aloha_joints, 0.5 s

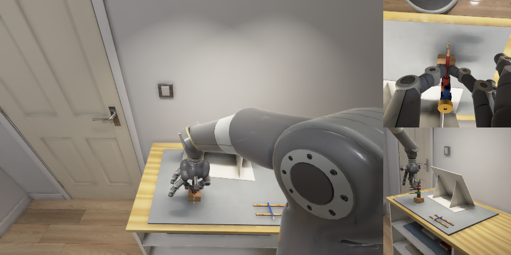R joints -17 9 15 120 -19 59 -80, 431 221 958, 1 0 -100, -14 99 0, 1, tips 0 -13 176, 30 97 176, 0 11 178, -30 96 176. Torso joints 689. Base. Camera 26 170 1574, 80 12 -59, 16 -99 0
[-0.303, 0.160, 0.253, 2.095, -0.328, 1.033, -1.404, 0.00, 0.000, -0.013, 0.176, 0.030, 0.097, 0.176, 0.000, 0.011, 0.178, -0.030, 0.096, 0.176, 0.689, 0.000, 0.000, 0.000]

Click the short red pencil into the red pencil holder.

[-0.304, 0.145, 0.256, 2.114, -0.323, 1.026, -1.399, 0.00, 0.000, -0.003, 0.171, 0.030, 0.097, 0.176, 0.000, -0.005, 0.171, -0.030, 0.096, 0.176, 0.689, 0.000, 0.000, 0.000]
